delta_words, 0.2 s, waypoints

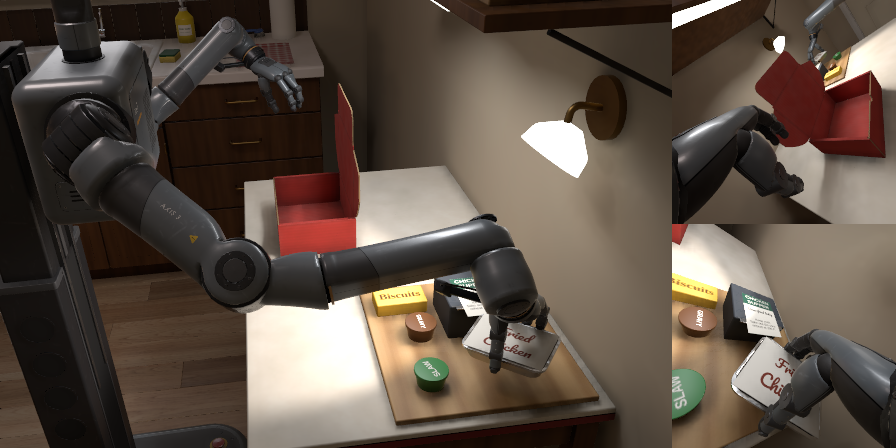R 258 668 786, 4 100 4, 54 -5 84, 96, tips 17 -10 123, 29 106 124, 6 100 125, -18 102 121. L -150 535 1591, 32 94 -9, -73 31 61, 62, tips 17 -8 124, 27 -86 125, 6 -86 125, -13 -40 67. Base. Camera 770, -1 49 87, 100 3 0

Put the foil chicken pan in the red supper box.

R left 10 up 28 away 3 tipaway 0 close 14t501518504i499488503m500495500r500496501 L left 1 open 1t500500500i500500500m500500500r500500500 B500500500
